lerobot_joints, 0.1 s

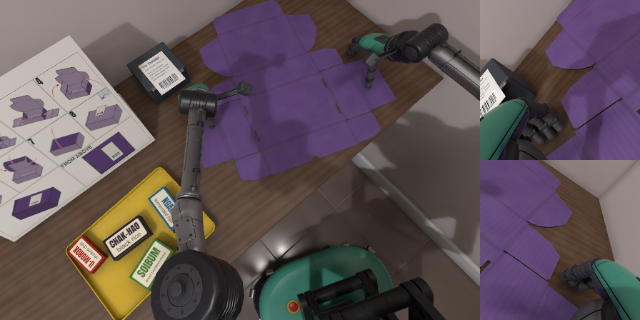R joints 61 22 -48 49 39 -51 18, 700 -227 776, -3 0 -100, 100 3 -3, 96, tips 15 -12 123, 21 106 124, 4 106 125, -13 107 122, -28 104 102. L joints 73 22 -74 41 57 -49 25, 702 221 778, -10 0 -99, -99 -2 10, 60, tips 15 -10 124, 21 -86 125, 4 -84 125, -12 -85 122, -27 -87 109. Torso joints 248. Base. Camera 337 226 1449, 30 -7 -95, -32 -95 -3
{"right_j1.pos": 60.7, "right_j2.pos": 22.3, "right_j3.pos": -47.7, "right_j4.pos": 48.9, "right_j5.pos": 38.5, "right_j6.pos": -51.5, "right_j7.pos": 17.7, "right_grip.pos": 100, "right_thumb_x.pos": 15.0, "right_thumb_y.pos": -12.1, "right_thumb_z.pos": 123.1, "right_index_x.pos": 21.1, "right_index_y.pos": 105.7, "right_index_z.pos": 124.2, "right_middle_x.pos": 4.1, "right_middle_y.pos": 106.4, "right_middle_z.pos": 124.9, "right_ring_x.pos": -12.5, "right_ring_y.pos": 106.7, "right_ring_z.pos": 121.6, "right_little_x.pos": -28.1, "right_little_y.pos": 104.4, "right_little_z.pos": 102.2, "left_j1.pos": 73.2, "left_j2.pos": 22.1, "left_j3.pos": -73.5, "left_j4.pos": 41.2, "left_j5.pos": 57.1, "left_j6.pos": -49.1, "left_j7.pos": 25.3, "left_grip.pos": 62, "left_thumb_x.pos": 15.1, "left_thumb_y.pos": -9.7, "left_thumb_z.pos": 124.3, "left_index_x.pos": 21.0, "left_index_y.pos": -85.6, "left_index_z.pos": 125.1, "left_middle_x.pos": 4.0, "left_middle_y.pos": -83.8, "left_middle_z.pos": 125.3, "left_ring_x.pos": -12.3, "left_ring_y.pos": -84.6, "left_ring_z.pos": 121.6, "left_little_x.pos": -27.4, "left_little_y.pos": -86.6, "left_little_z.pos": 109.1, "t1.pos": 247.6, "forward.pos": 0.0, "left.pos": 0.0, "turn_left.pos": 0.0}

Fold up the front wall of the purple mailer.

{"right_j1.pos": 60.2, "right_j2.pos": 23.1, "right_j3.pos": -47.5, "right_j4.pos": 50.3, "right_j5.pos": 38.8, "right_j6.pos": -52.2, "right_j7.pos": 17.9, "right_grip.pos": 100, "right_thumb_x.pos": 14.9, "right_thumb_y.pos": -12.0, "right_thumb_z.pos": 123.1, "right_index_x.pos": 21.1, "right_index_y.pos": 105.6, "right_index_z.pos": 124.3, "right_middle_x.pos": 3.9, "right_middle_y.pos": 106.3, "right_middle_z.pos": 125.3, "right_ring_x.pos": -12.6, "right_ring_y.pos": 106.7, "right_ring_z.pos": 121.6, "right_little_x.pos": -28.2, "right_little_y.pos": 104.3, "right_little_z.pos": 102.2, "left_j1.pos": 73.0, "left_j2.pos": 23.2, "left_j3.pos": -73.8, "left_j4.pos": 43.5, "left_j5.pos": 56.5, "left_j6.pos": -49.9, "left_j7.pos": 26.7, "left_grip.pos": 62, "left_thumb_x.pos": 14.9, "left_thumb_y.pos": -9.6, "left_thumb_z.pos": 124.3, "left_index_x.pos": 21.0, "left_index_y.pos": -84.7, "left_index_z.pos": 126.1, "left_middle_x.pos": 4.1, "left_middle_y.pos": -84.0, "left_middle_z.pos": 125.9, "left_ring_x.pos": -12.4, "left_ring_y.pos": -84.6, "left_ring_z.pos": 121.6, "left_little_x.pos": -27.9, "left_little_y.pos": -86.0, "left_little_z.pos": 108.9, "t1.pos": 247.2, "forward.pos": -19.7, "left.pos": -7.3, "turn_left.pos": 0.0}
